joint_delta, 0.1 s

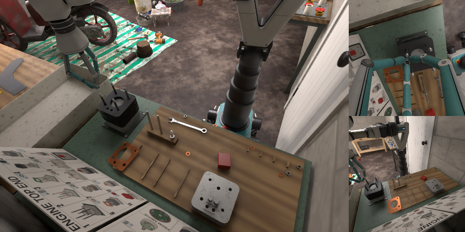R joints 86 84 -68 110 94 -103 -98, 464 -523 223, 0 0 -100, -56 83 0, 7, tips 0 -10 200, 10 4 199, -9 5 199. Torso joints 323. Base. Camera 846 -64 662, -57 -25 -78, -32 94 -7

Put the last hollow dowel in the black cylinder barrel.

R500499500501500500502493t500506498i492495497m508495497 B500500500
